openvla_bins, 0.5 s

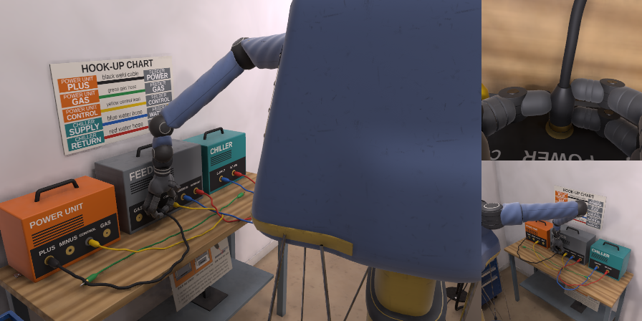R -315 212 1514, -10 92 38, -55 27 -79, 16, tips 0 -20 158, 15 17 160, -15 20 160. Base. Camera 719, -1 -95 -31

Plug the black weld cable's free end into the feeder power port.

120 126 133 128 128 128 1 128 128 128 128 128 128 128 128 128 128 128 128
